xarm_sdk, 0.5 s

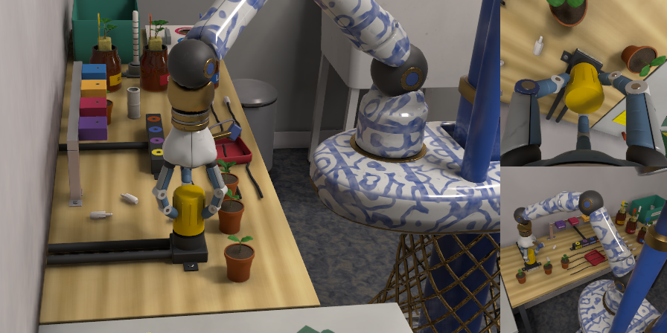R 520 257 94, 1 1 -100, 6 100 1, 46, tips 0 -31 145, 27 17 146, -26 15 145. Camera 691 1384 761, -21 -86 -46, -98 21 5
arm.set_servo_cartesian([519.6, 256.8, 94.0, 179.5, 0.3, 176.4])
arm.set_gripper_position(273)
arm.move_thumb(0.0, -30.8, 145.0)
arm.move_index(27.1, 16.8, 145.6)
arm.move_middle(-25.9, 14.7, 144.9)

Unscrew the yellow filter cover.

arm.set_servo_cartesian([517.0, 259.1, 96.0, 179.7, 0.3, 242.0])
arm.set_gripper_position(186)
arm.move_thumb(0.0, -0.1, 130.0)
arm.move_index(-9.1, -8.9, 119.5)
arm.move_middle(11.9, -3.4, 119.9)
